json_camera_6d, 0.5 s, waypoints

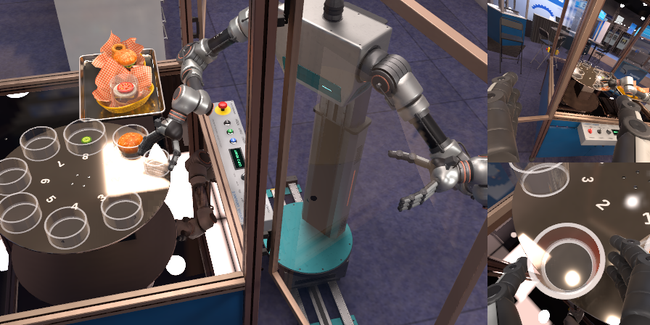R -299 -12 1964, -42 91 3, -83 -40 39, 105, tips 0 -62 145, 23 61 147, 0 61 147, -23 60 147. L 410 43 1495, -99 11 7, -6 -87 49, 126, tips 0 76 145, 23 -74 147, 0 -74 147, -23 -74 147. Base. Camera 2404, 2 -71 -70
{"right": {"position": [-0.299, -0.012, 1.964], "rotation": [-0.368, -0.144, -0.919, -0.827, -0.400, 0.394], "gripper": 0.105, "thumb": [0.000, -0.062, 0.145], "index": [0.023, 0.061, 0.147], "middle": [0.000, 0.061, 0.147], "ring": [-0.023, 0.060, 0.147]}, "left": {"position": [0.410, 0.043, 1.495], "rotation": [-0.111, -0.482, -0.869, -0.061, -0.870, 0.490], "gripper": 0.126, "thumb": [0.000, 0.076, 0.145], "index": [0.023, -0.074, 0.147], "middle": [0.000, -0.074, 0.147], "ring": [-0.023, -0.074, 0.147]}, "base": [0.000, 0.000, 0.000]}

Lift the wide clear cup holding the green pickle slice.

{"right": {"position": [-0.291, -0.067, 1.936], "rotation": [-0.368, -0.144, -0.919, -0.827, -0.400, 0.394], "gripper": 0.101, "thumb": [0.000, -0.058, 0.145], "index": [0.023, 0.059, 0.147], "middle": [0.000, 0.058, 0.147], "ring": [-0.023, 0.058, 0.147]}, "left": {"position": [0.410, 0.042, 1.495], "rotation": [-0.111, -0.482, -0.869, -0.061, -0.870, 0.490], "gripper": 0.126, "thumb": [0.000, 0.076, 0.145], "index": [0.023, -0.074, 0.147], "middle": [0.000, -0.074, 0.147], "ring": [-0.023, -0.074, 0.147]}, "base": [0.000, 0.000, 0.000]}
